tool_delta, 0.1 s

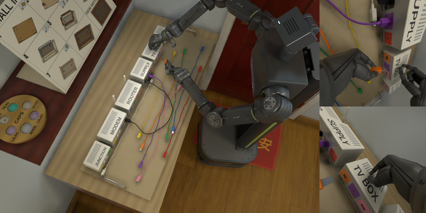R -3 1305 977, -18 98 -2, -98 -18 -3, 0, tips 14 34 102, 13 51 105, 5 37 62, -8 33 55, -18 33 50. L 79 1319 891, -27 4 96, 23 -97 10, 2, tips 11 -29 104, 14 -49 105, 6 -38 52, -9 -36 47, -18 -35 43. Base. Camera 1397, 3 91 41, 100 -3 0

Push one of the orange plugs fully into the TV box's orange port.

R498500513501499500509t498488504i500500500m500500499r500500500l501500500 L504488508501514482498t505474488i504526487m500500500r500500500l500500500 B500500500
